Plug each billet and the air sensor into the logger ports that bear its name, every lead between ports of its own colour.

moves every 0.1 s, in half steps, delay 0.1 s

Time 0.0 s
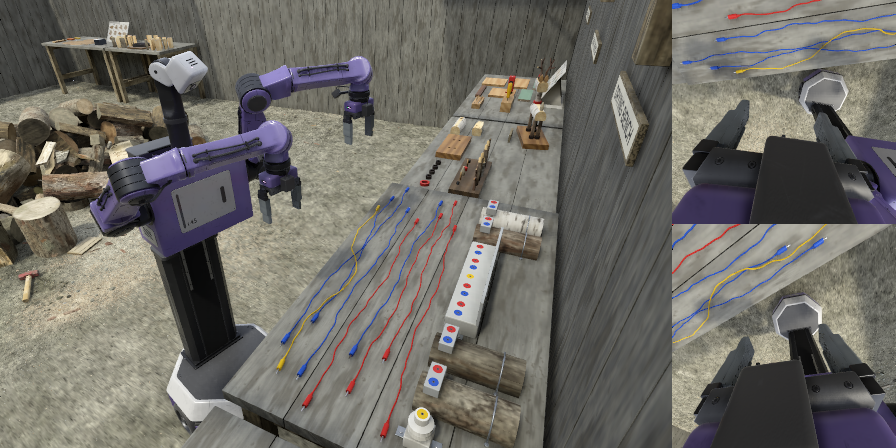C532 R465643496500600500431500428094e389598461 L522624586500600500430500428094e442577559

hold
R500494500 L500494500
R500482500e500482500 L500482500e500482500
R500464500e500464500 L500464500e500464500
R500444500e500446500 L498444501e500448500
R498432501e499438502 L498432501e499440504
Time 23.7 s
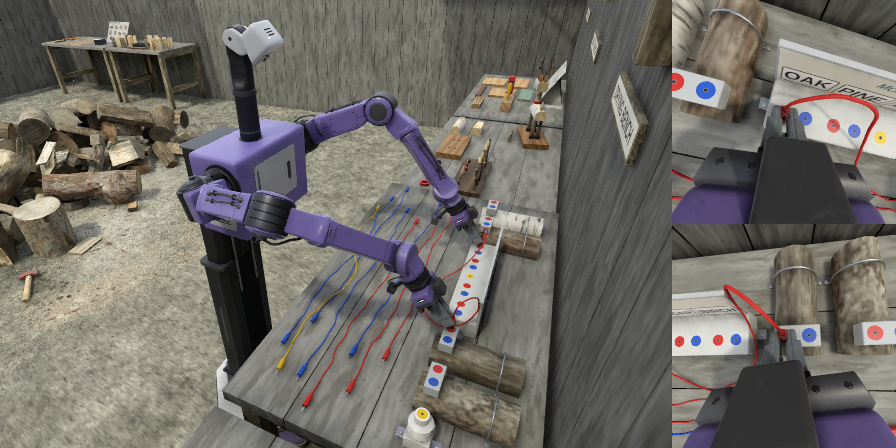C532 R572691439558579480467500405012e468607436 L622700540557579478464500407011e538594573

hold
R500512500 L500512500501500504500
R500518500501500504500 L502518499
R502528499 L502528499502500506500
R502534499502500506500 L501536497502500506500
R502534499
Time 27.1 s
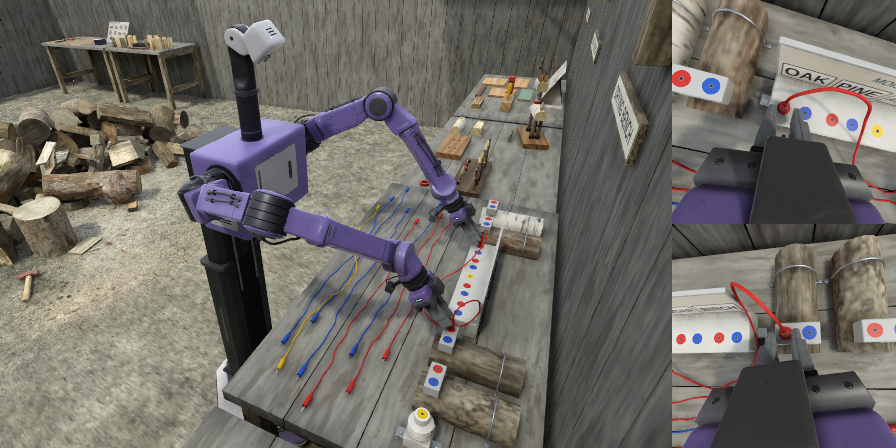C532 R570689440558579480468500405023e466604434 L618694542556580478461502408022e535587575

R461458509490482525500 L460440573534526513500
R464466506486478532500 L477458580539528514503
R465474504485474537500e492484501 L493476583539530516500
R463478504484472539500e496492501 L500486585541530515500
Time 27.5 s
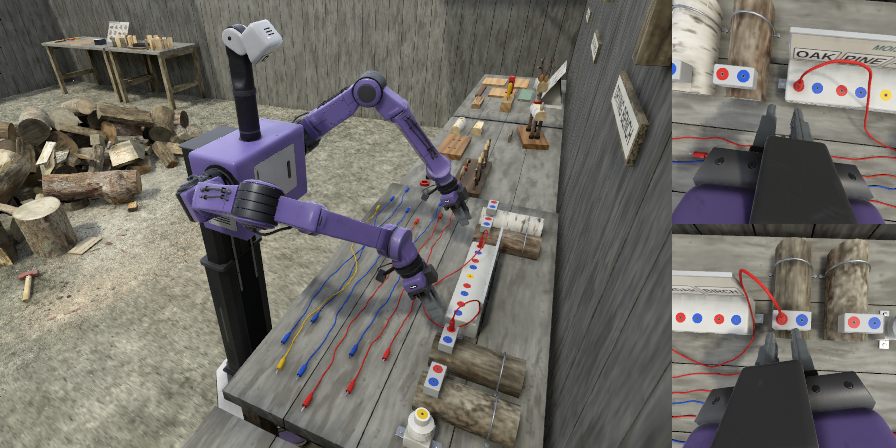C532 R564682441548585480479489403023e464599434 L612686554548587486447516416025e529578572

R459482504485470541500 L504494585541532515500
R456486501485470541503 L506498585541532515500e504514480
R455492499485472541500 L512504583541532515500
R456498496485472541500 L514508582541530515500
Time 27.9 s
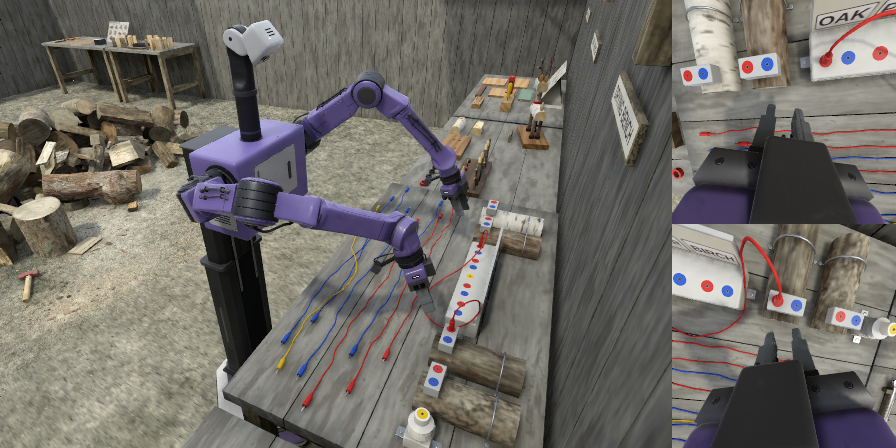C532 R556680441529593478501477403026e464598434 L613686569537593501430528434025e529580570

R458504495483472542500 L517508579541530515500
R459508493483472542500 L517508581539530514503
R459512493483470542500 L516506581539530514500
R461516490485472541500 L516506581539530514500
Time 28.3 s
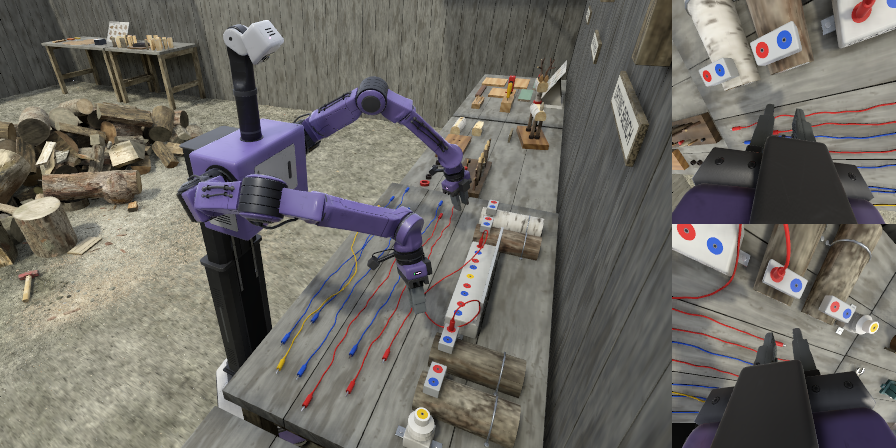C532 R549681440512595472523470407026e466598437 L616687582530594515418534454028e532584569

R463518492485472541503 L515508580541530513500
R464522489484472539500e526520519 L517508579541530513500
R467524490482470540500e526522521 L517508579541532513500
R469524490482470540500 L517506579541532515500
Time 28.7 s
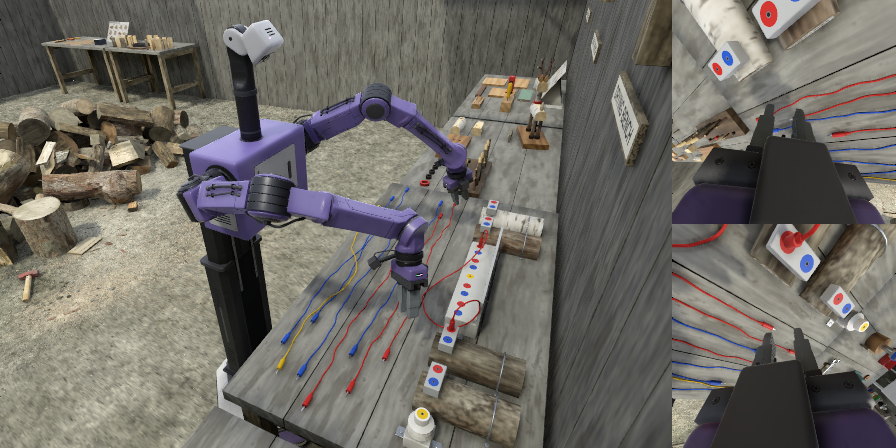C532 R544684438498594465542469414029e470601440 L618688593527592529410535474028e535590569

R470524492483472542500 L517506579541530513500
R471524491483472542500 L517506579541530513503
R471526491485472541500 L517508579539530514500
R473526490484470539503 L519508578539530514500
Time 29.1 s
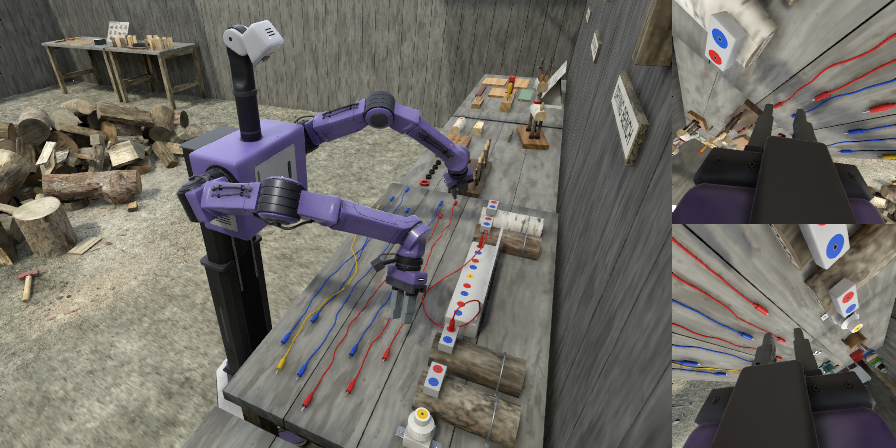C532 R539689437482587454563474427029e475604445 L621689608526585546404529500031e538595569

R474528492484472539500 L519508578539530514500
R477530493482472540500 L518508576541532513500
R479532495482472540500 L516512575541532513500
R481534494482470540500e526544531 L517516573541532513500
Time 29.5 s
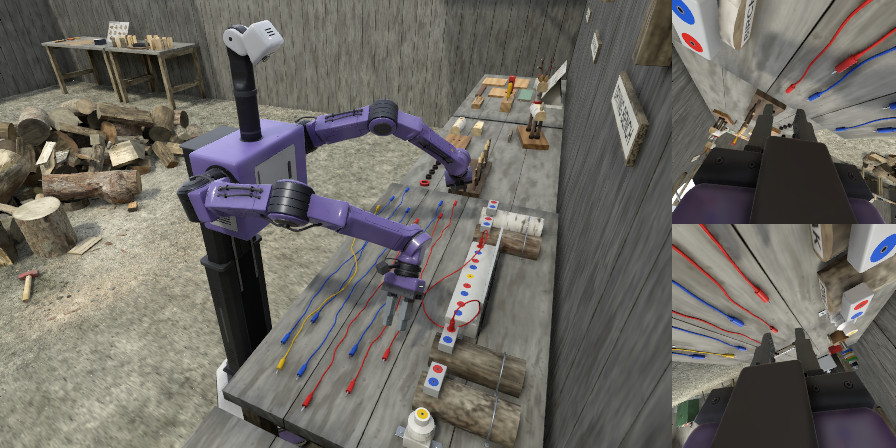C532 R536693435473578443577482439032e479609450 L623691618528577557404520520031e540602569

R485534494484472539500e523550530 L517522573541530513500
R488536496486472539500 L515530569539530514500
R490540497488476532500 L513542561534526512500
R495542498490482525500 L510556552527520510500
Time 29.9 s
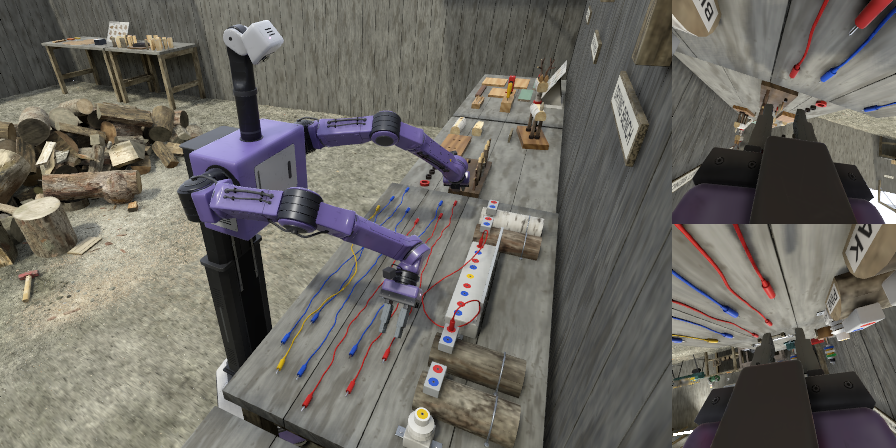C532 R534699435467566433588495453032e483617455 L626695630532566568408506538031e543612569

R497538499493488515500 L507560533517514507500
R500532500 L504554518510508503500
R500520500 L502536506504504501500
hold
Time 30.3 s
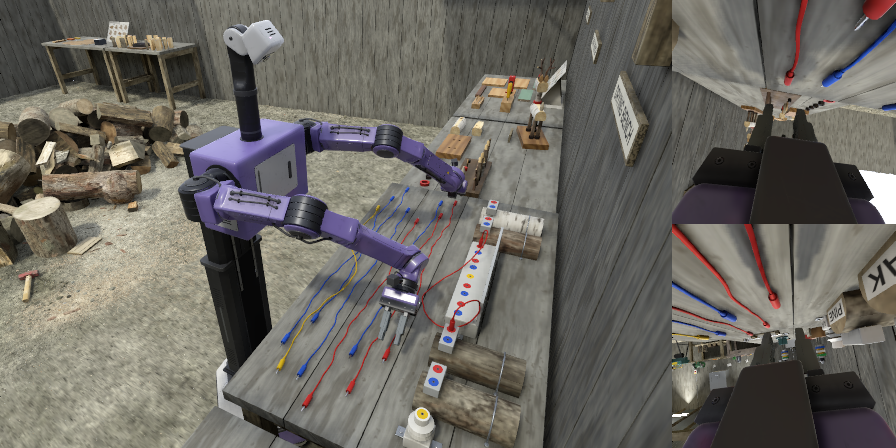C532 R534704435467562429591500458032e484623458 L627704634535562571410500544031e544622570

R497502499500500500500
L498500501
hold
R500500500
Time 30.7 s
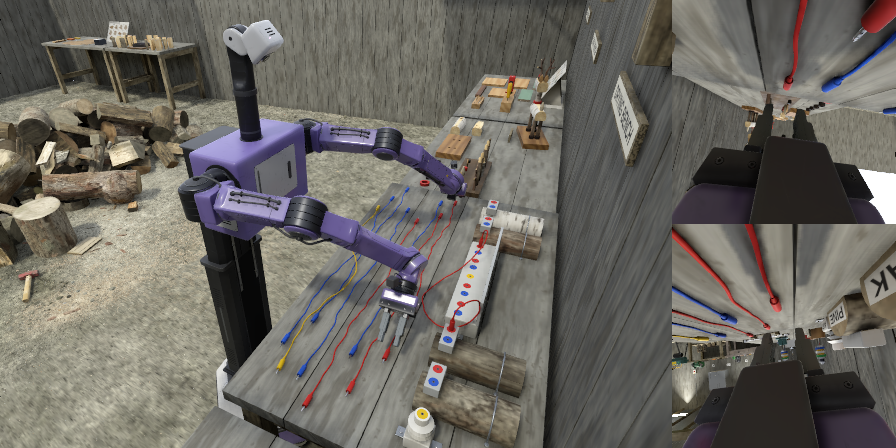C532 R533705434467562429591500458032e484623458 L627705634535562571410500544031e544622570

hold
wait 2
R499520504500500500494 L504518505500498500495
R499538509500500500491 L506536511500498500491
R499552509 L506552513500496500500
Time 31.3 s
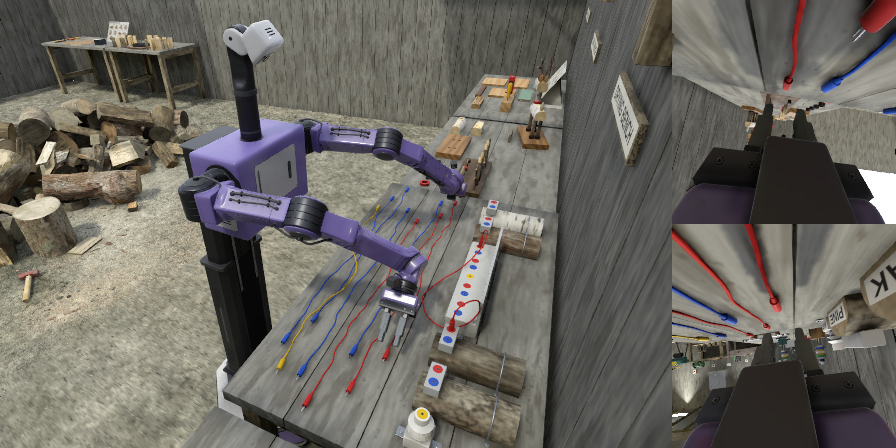C532 R533706435466562429590500457023e484625459 L627706634535562571410500544022e544625571

R501554508 L505556509
R499546504 L504548505
R499538503 L501538502
hold
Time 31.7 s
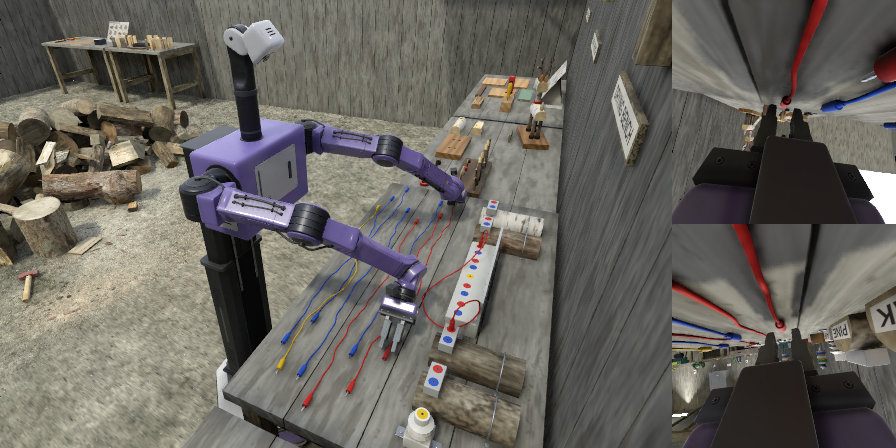C532 R533715436466561429590500457023e485632462 L628715636533562571409500542022e545632575

R498512501
hold
R500504500500500500478 L500502500500500500478
hold
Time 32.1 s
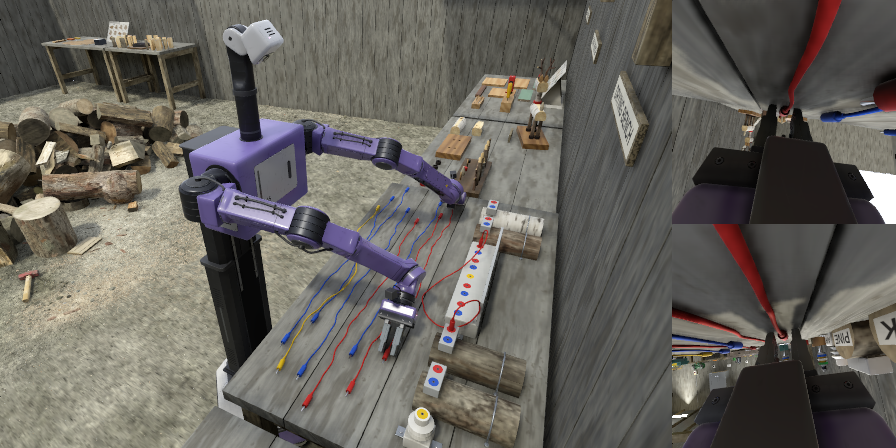C532 R533716436466561429590500457023e485633462 L628716636534561571409500542020e544633575

hold
hold
hold
hold
R502468499503502497500e497470478 L502470499496498499500
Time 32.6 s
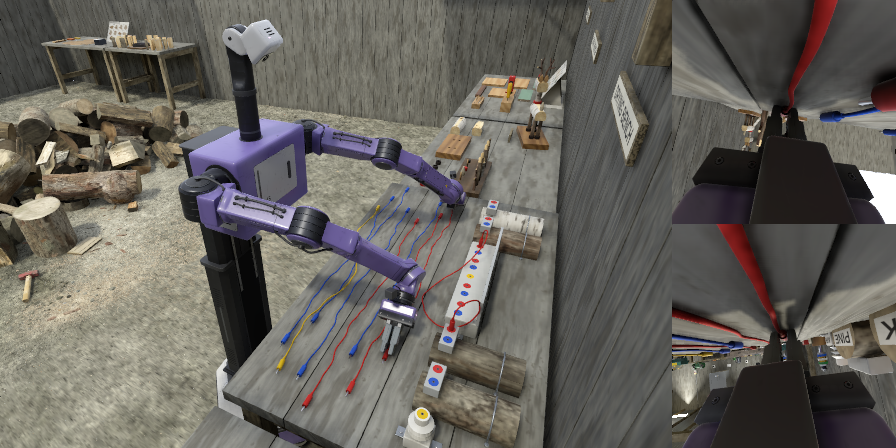C532 R533716436466561428590500457011e485633463 L627716636534561571409500542011e544633575

R505434502506506492500e494440466 L502440499490492497500
R511412509509512482500 L501418496482484491500
R515416518514518474500 L495420493475476488500
R522432526517522469500 L494430489468472486500
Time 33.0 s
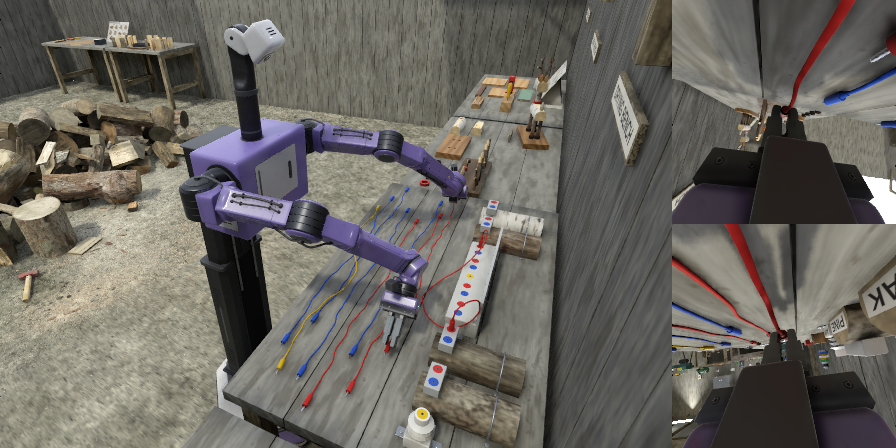C532 R534705437468567433588495453011e484622457 L628706636531566569407507536011e545622575

R528446533519522468500 L495442487465470485500
R535458534519522468500 L497448480462470483500
R537466538519522468500 L497452473462468483500e493438515
R538472537518522466500 L497454467462468483500e493444515
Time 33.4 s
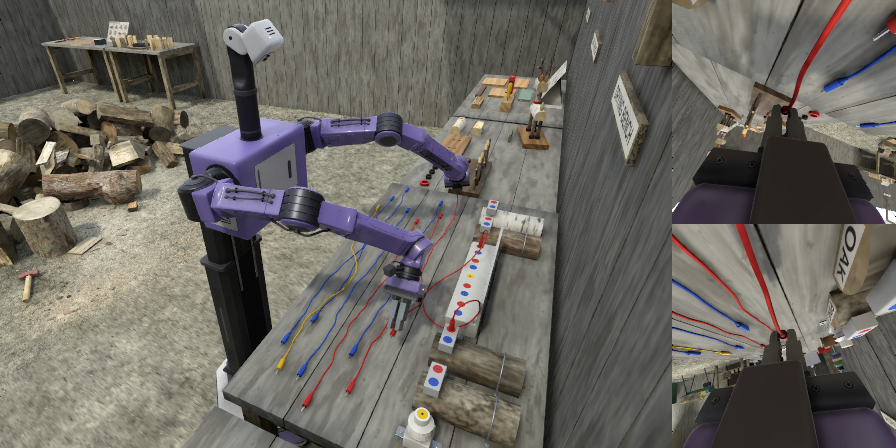C532 R540697443474580445579484440011e482615455 L627696632527577558404523514011e545610578

R539474539518522466500 L496458463464468483500e493450515
R540478541518522466500 L499462460464468483500e489450518
R543482544518522466500 L500466458464470483500e489452518
R544484546518522466500 L499468456462470483500e491456518
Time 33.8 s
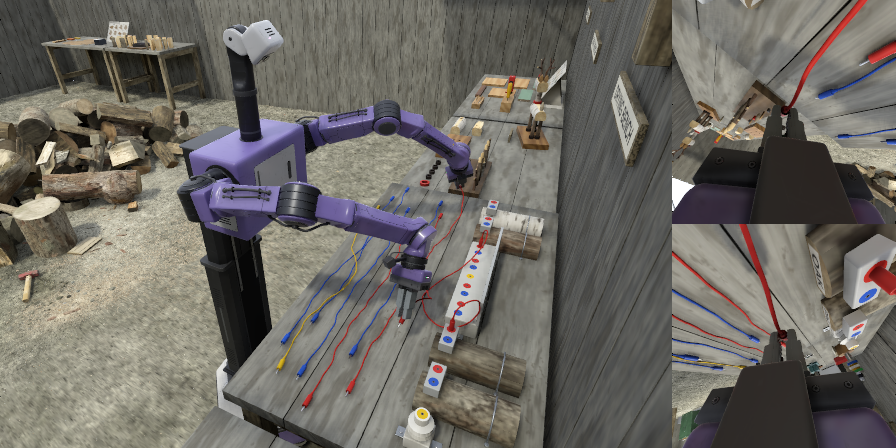C532 R546694449482588455568478430011e481611454 L627691627526584548405532495011e543602580

R545486544518522466500 L498470452462470483500
R545486544518522466500 L497474450463468485500
R545490544518522466500 L496478446463468485500
R545490546518522466500e495496493 L500480445462468483500
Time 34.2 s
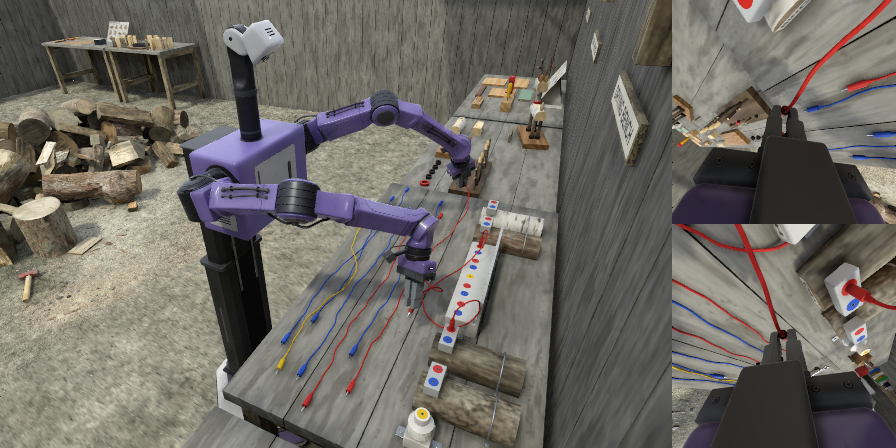C532 R554691458496594467553474419011e481609454 L627686618527590533413537469011e541596582

R545492546518520466500 L500482445462470483500
R546490546518520466500 L500484445464470483500
R545490546518520466500 L499484443464470483500
R546490547518522466500 L499486441464468483500
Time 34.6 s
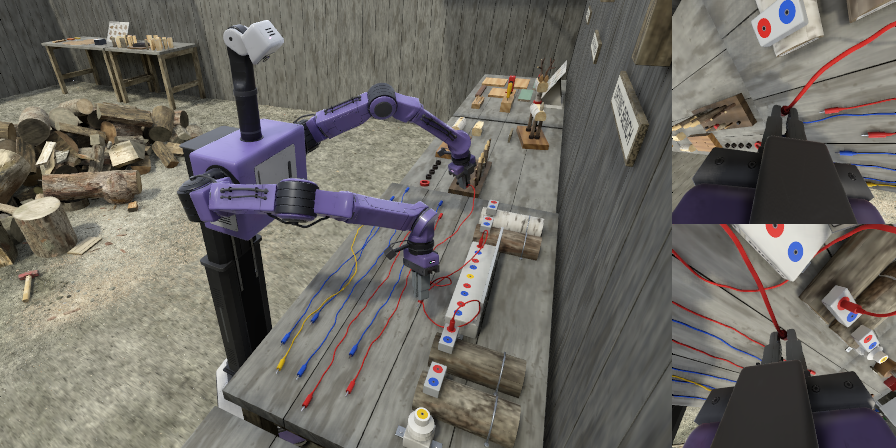C532 R561690465510597476538474411011e480608453 L627683609532593520424538447011e539590583

R547490545518522466500 L499486441462468483500
R548490547518522466500 L500488441462468483500
R547490545518522466500 L501488442462470483500
R548492547518520466500e498500501 L501492442462470483500
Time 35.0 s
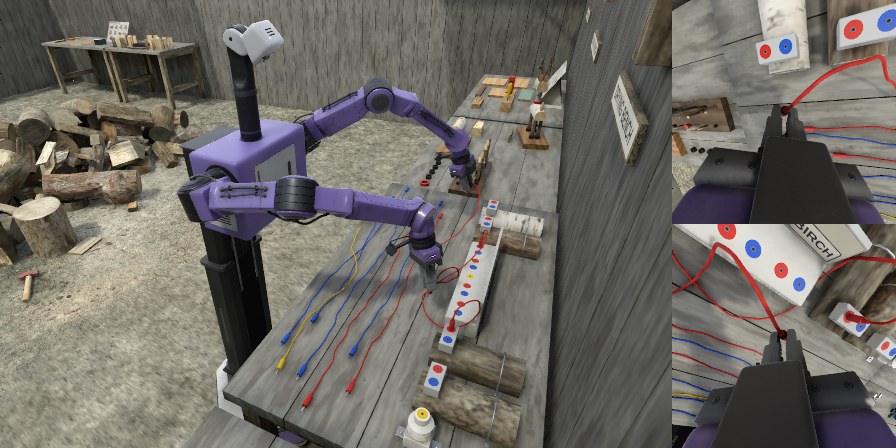C532 R568689472523596483524477406011e481607454 L627682600537592509437533430011e537586585

R547494545518520466500 L502492440462470483500
R547494545518520466500 L502492440462470483500
R549494544520522466500 L504494437464470483500
R551496544518522466500 L504494439464468483500
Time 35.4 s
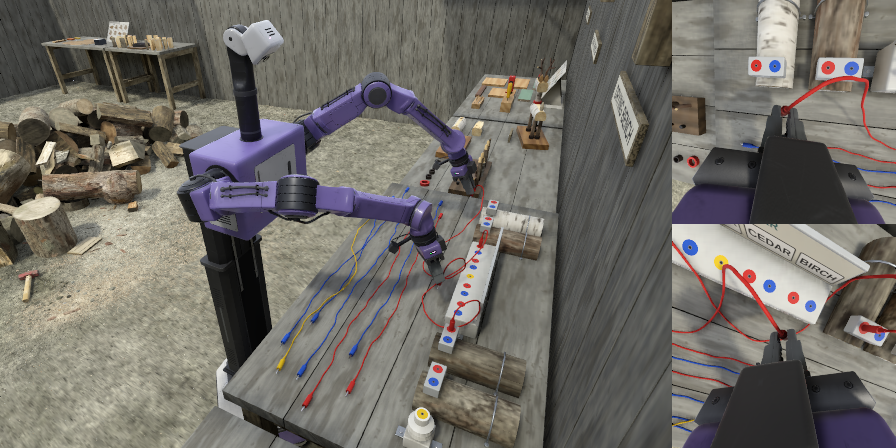C532 R575688479539591489509484402011e481607456 L628681591546589497452522415011e535583586

R553500543518522466500 L506498439464468483500
R556504540518522466500 L511502439465470485500
R558508539519520468500 L514508438465472485500
R562520533514516472500 L521520440470476487500
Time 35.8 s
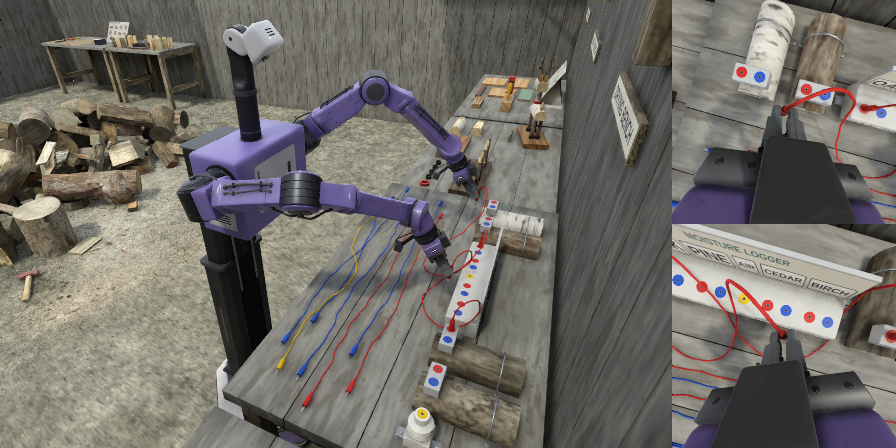C532 R585688486555583493493496400011e483608461 L630681580556582489471506404011e534582588

R564534524512512479500 L525532445478482491500
R555542511506508487500 L526538459487490494500
R540540499 L525536474
R523528494 L514524487
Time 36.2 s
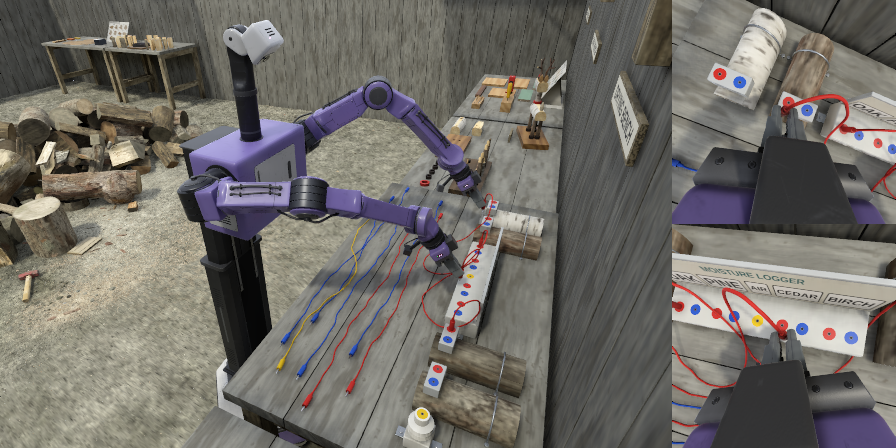C532 R594695489561579493489500401011e487617468 L634687573560579486477500403011e538587588

L506512494
R501504497499500498500
hold
hold
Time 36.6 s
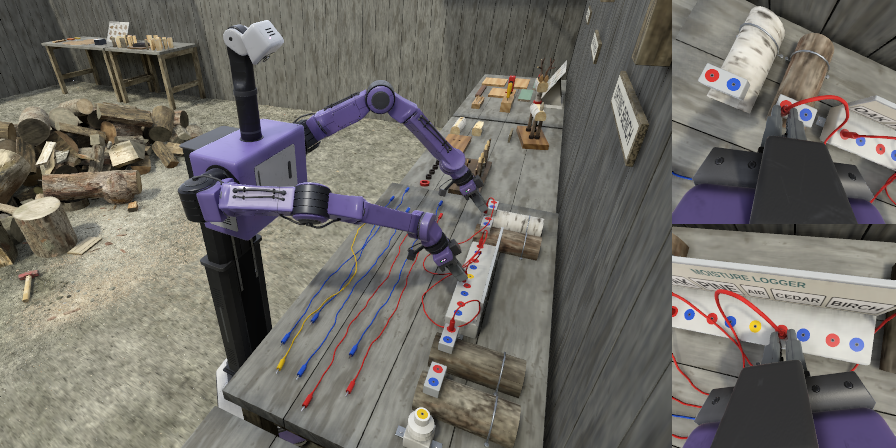C532 R594696488561579493489500401011e487619469 L635688573560579486477500403011e539589587

hold
hold
hold
hold
R511500502 L509500495
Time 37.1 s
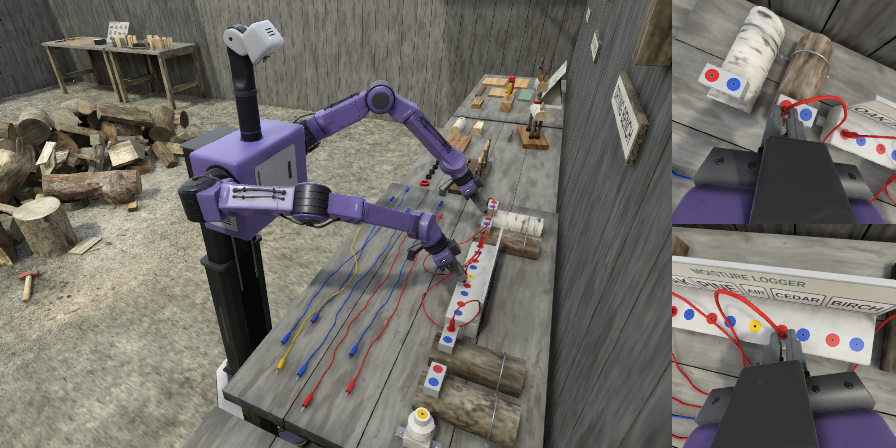C532 R594696488561579493489500401011e487619469 L635688573560579486477500403011e539589587

R521504505 L519504487
R523506507 L523506486
R519508506 L519508487
R511508502 L511510494
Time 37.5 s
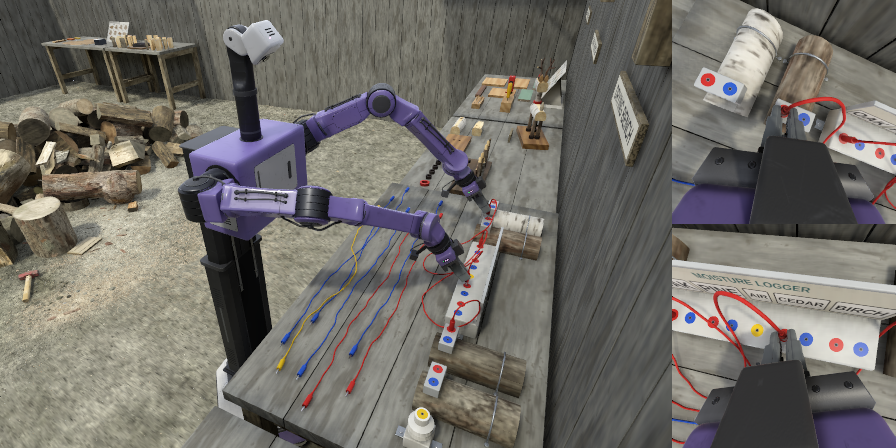C532 R598697489561579493489500401011e488624472 L638689571560579486477500403011e540592585

R503512501 L503510497
R500514500 L500514500
R500520500501500502500 L500518500
L500518500
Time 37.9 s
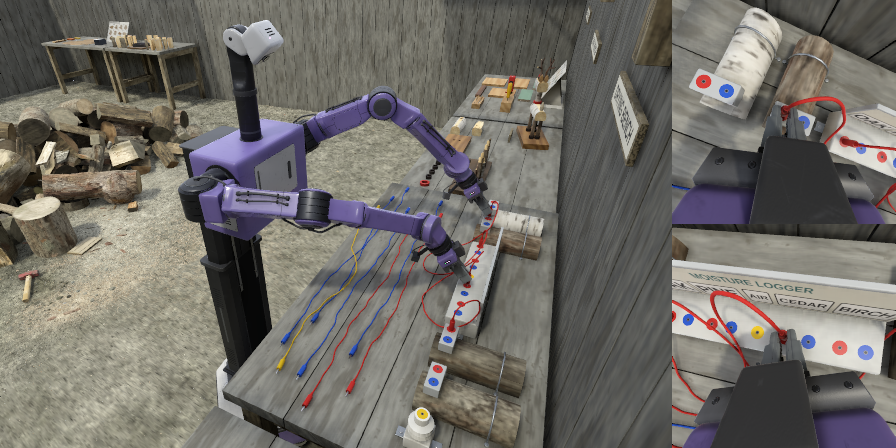C532 R598698489561579493489500401011e488626474 L638690571560579486477500403011e541594585

R502512499 L500512500501500502500
hold
hold
hold
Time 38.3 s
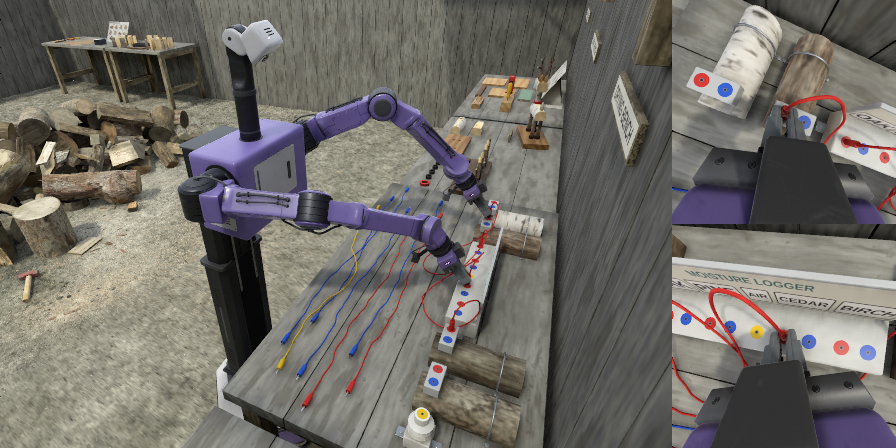C532 R598699489561579493489500401011e488628474 L638691571560579486477500403011e541594585

hold
R500512500 L500512500
R502518499499500503500 L502520499499496504500
R502520499 L502530499500484506500
R502520499499500504500 L502536499501476508500
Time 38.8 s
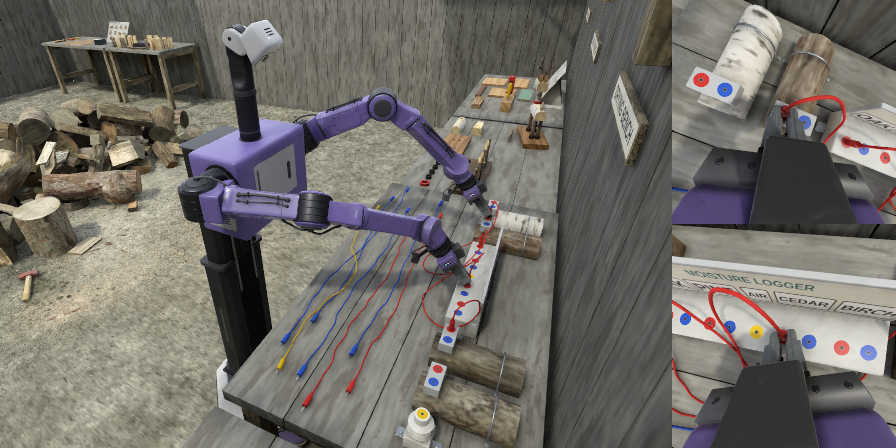C532 R598699489561579493489500401011e488629475 L638692571560579486478500402011e541595583

R502526499502500506500 L501536497503490508500
R504534499503500508500 L504532499502510506500
R504536499 L504526499502518506500
L504526501500516506500
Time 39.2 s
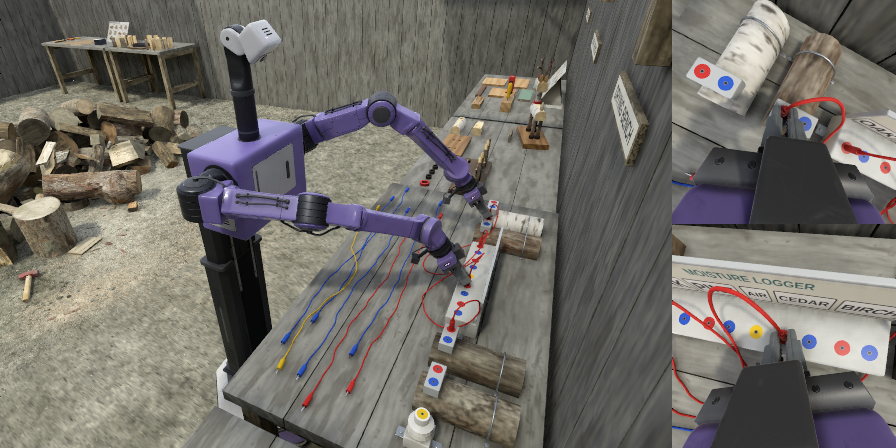C532 R598700489561579494489501401011e488631477 L638693571560579489482500402011e542597582

hold
hold
hold
R502526499
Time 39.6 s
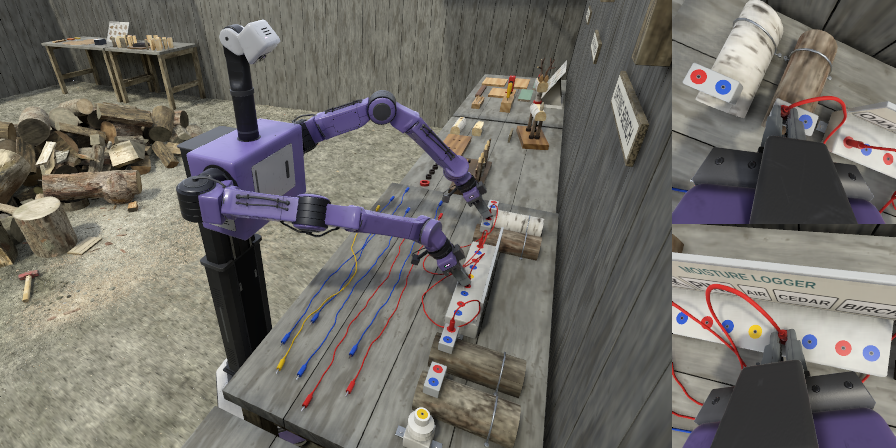C532 R598701489561579493489500401011e488632477 L638693571560579487478500402011e542597584

hold
hold
hold
L508530497500486506500
L509532497500476506500
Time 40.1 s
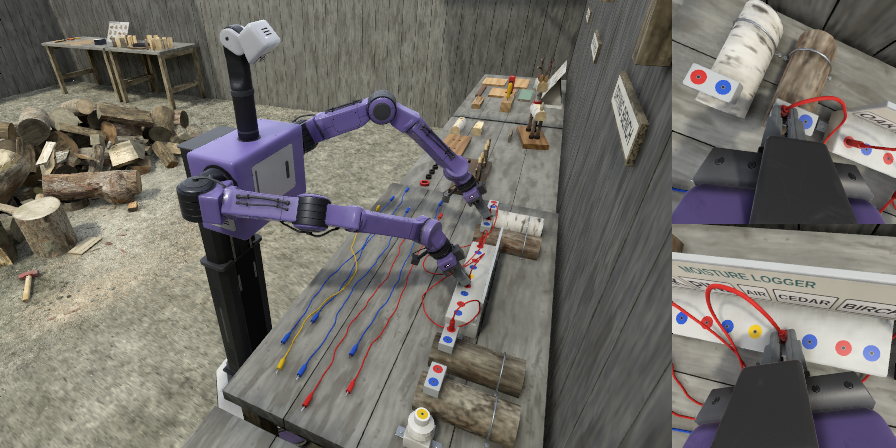C532 R598701489561579493489500401011e488632477 L638693571560579487479500402011e542597583

L509532497500488506500
L508532497500508506500
L508532499500518506500
L508532499
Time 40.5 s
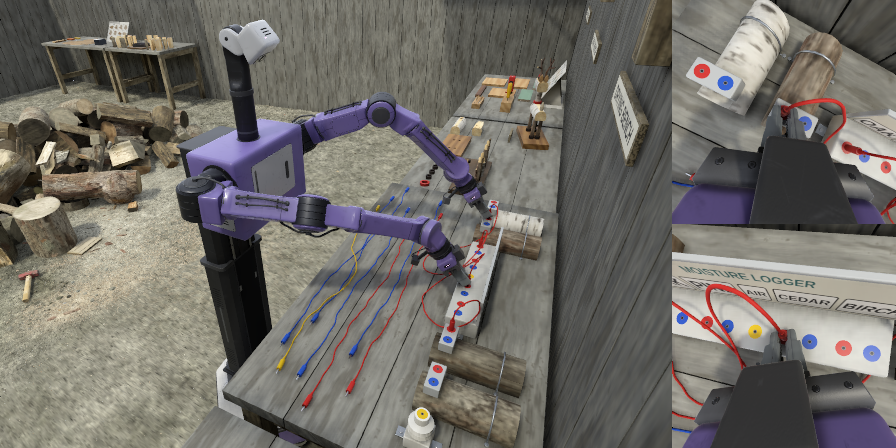C532 R598701489561579493489500401011e488632477 L638693571560579488481500402011e542597582

hold
hold
hold
R502514499499500504500 L504518499501502504500
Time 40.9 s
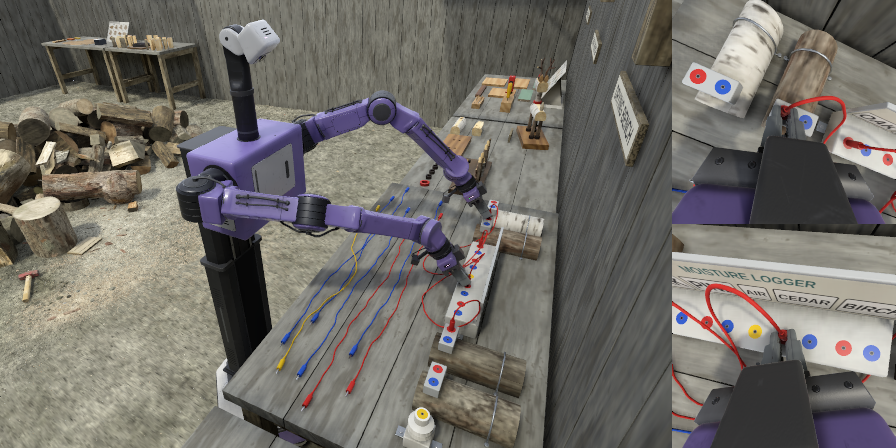C532 R598701489561579493489500401011e488632477 L638693571560579487478500402011e542598583

R500504500499500503500 L502504499500502500500
R500498500500500500500 L500498500
R499494498e500482481 L500494500499500498500
Re498492488
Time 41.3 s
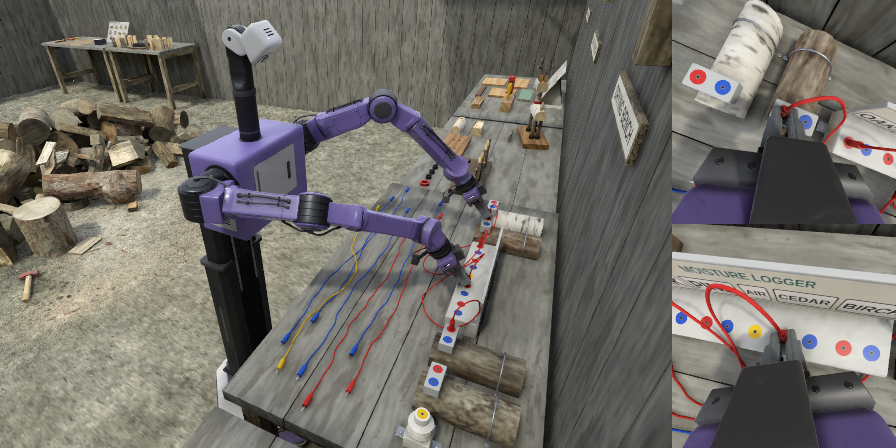C532 R598701489561579493489500401011e488628474 L638693571560579486478500403011e541595585

hold
L501492497
hold
hold
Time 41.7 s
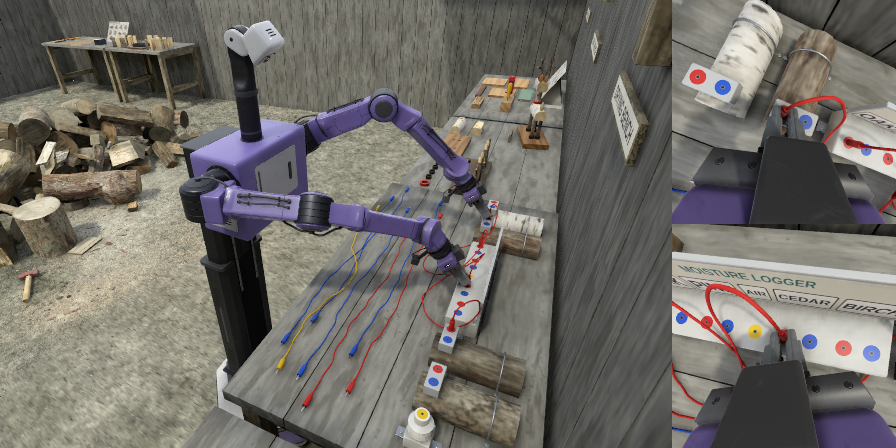C532 R598701489561579493489500401011e488628474 L638693571559579486478500402011e541595585

hold
R499494498499500498511 L500492500499500498511
hold
R496498501
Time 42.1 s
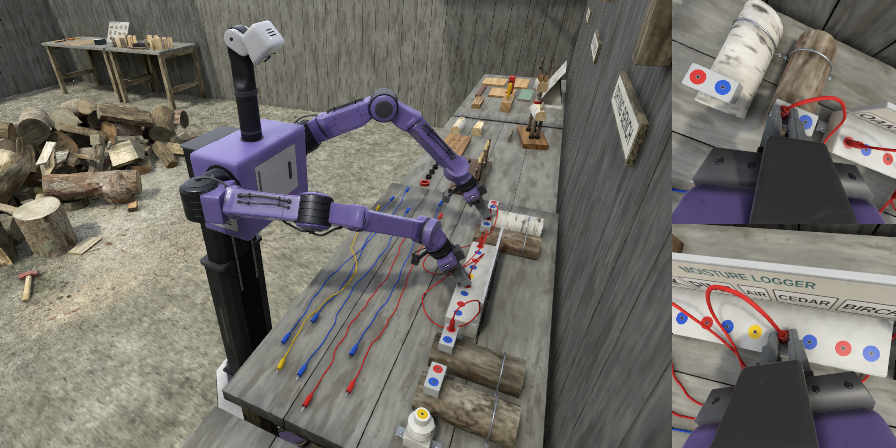C532 R598700489561579493489500401022e488628473 L638692571560579486478500402022e541595585

hold
L500504500
hold
hold
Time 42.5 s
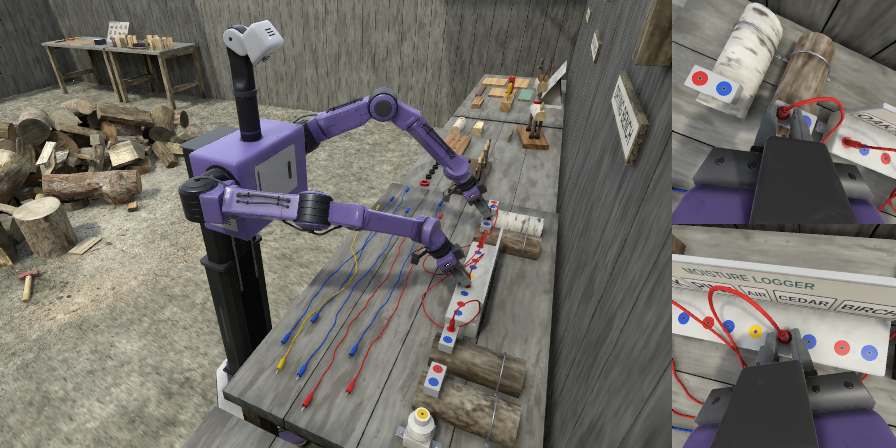C532 R598700489561579493489500401022e488627473 L638692571560579486478500402022e541595585

hold
hold
hold
R478472503 L488486502
R452444502499498503500e489406449 L477470506502502499500
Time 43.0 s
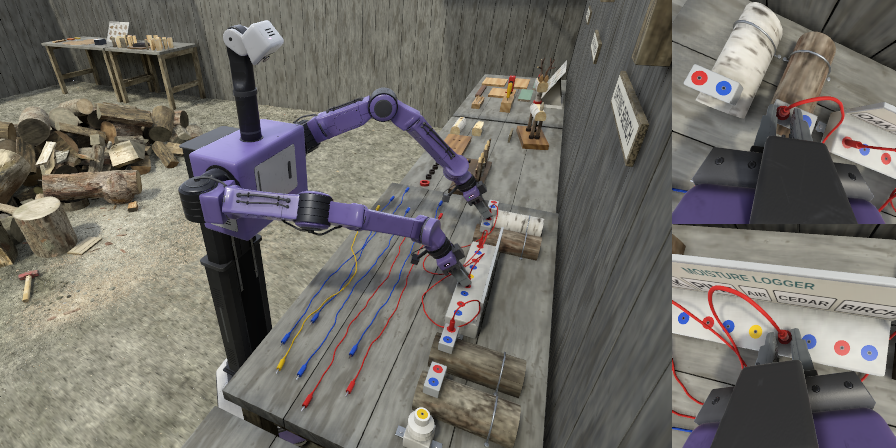C532 R597700490561579493489500401022e488626473 L638692571560579486478500402022e541594585

R423422491493492511500e474378426 L463454511507506502500
R402420479488486521500e465386423 L456448513512512504500
R402436466485482529500e463414430 L457452517522520509500
R409454458482478534503 L461462522530524513500
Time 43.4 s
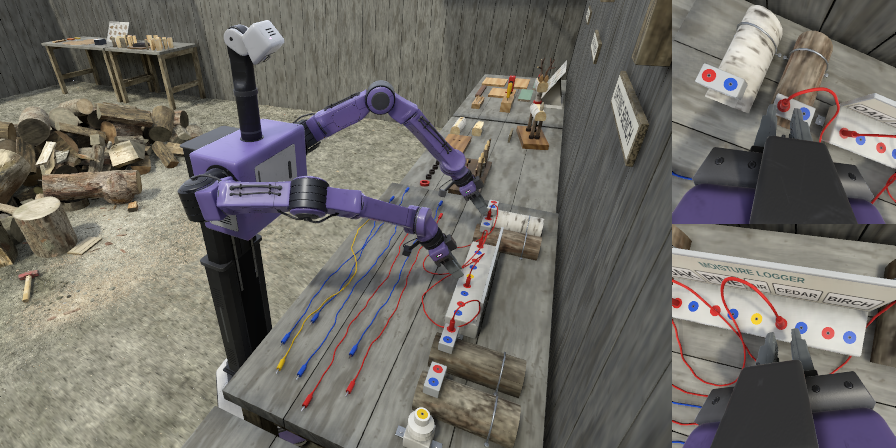C532 R586689488557582492493495400022e483608461 L632686572559580487474503403022e536586585

R422476451483478536500 L466472524535528515500e475472452
R428486447482478534500 L467480528536530517500e477480453
R432496443482478534500 L468484530536532517500e482488460
R433500441482478534500 L469488534538532517503e484492467
